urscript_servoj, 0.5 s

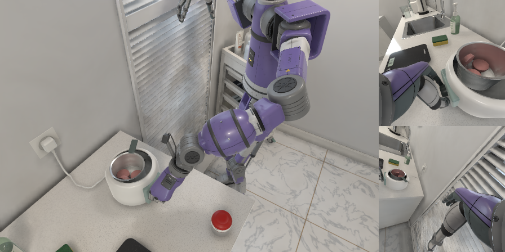R joints 161 23 -103 123 -71 75 -85, 294 10 1328, 0 0 -100, 100 0 0, 96, tips 15 -12 123, 21 106 124, 4 106 125, -13 107 122. L joints 89 65 -109 69 83 -34 66, 527 464 959, 12 -39 -91, -70 -69 20, 19, tips 15 -23 124, 15 -71 125, 7 -44 74, -10 -40 66. Torso joints 538. Camera 522 907 1675, -15 -70 -70, -98 22 0
servoj([2.8020, 0.3969, -1.8057, 2.1455, -1.2372, 1.3110, -1.4868]) # right
rq_move(0) # right
set_thumb([0.015, -0.012, 0.123]) # right
set_index([0.021, 0.106, 0.124]) # right
set_middle([0.004, 0.106, 0.125]) # right
set_ring([-0.013, 0.107, 0.122]) # right
servoj([1.5573, 1.1354, -1.9039, 1.2109, 1.4411, -0.5884, 1.1592]) # left
rq_move(204) # left
set_thumb([0.015, -0.023, 0.124]) # left
set_index([0.015, -0.071, 0.125]) # left
set_middle([0.007, -0.044, 0.074]) # left
set_ring([-0.010, -0.040, 0.066]) # left
set_torso([0.538])

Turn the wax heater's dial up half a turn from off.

servoj([1.5565, 1.1348, -1.9033, 1.2090, 1.4436, -0.5878, 1.1566]) # left
rq_move(216) # left
set_thumb([0.015, -0.028, 0.124]) # left
set_index([0.015, -0.072, 0.125]) # left
